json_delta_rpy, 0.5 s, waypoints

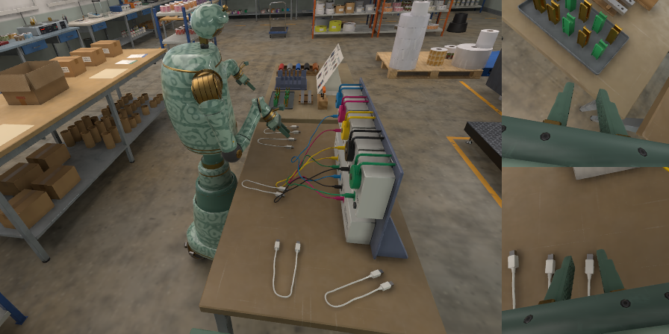R 406 -46 952, 66 -14 -74, -19 -98 2, 32. L 280 491 1014, 63 15 -76, 25 -97 1, 32. Base. Camera 134 -1315 1674, 5 81 -58, 99 -9 -5

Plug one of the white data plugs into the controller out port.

{"right": {"position": {"x": 1.9, "y": 1.6, "z": -53.0}, "rotation": {"roll": 0.0, "pitch": 0.3, "yaw": -0.3}}, "left": {"position": {"x": 0.1, "y": 0.1, "z": -0.1}}}
